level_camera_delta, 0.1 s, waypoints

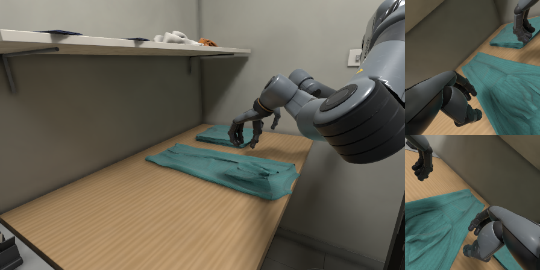R 268 264 931, -5 100 1, -93 -5 36, 32, tips 17 23 124, 26 71 125, 6 71 125, -15 71 121. L 144 268 736, -3 100 3, 73 5 -68, 31, tips 17 -23 124, 26 -71 125, 6 -71 125, -15 -71 121. Base. Camera 1251, -1 31 95, 100 3 0

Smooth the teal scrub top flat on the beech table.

R516512490500498498501t500500500i500500500m500501500r500500500 L516514486498503498499t500500500i500500500m500500500r500500500 B500500500
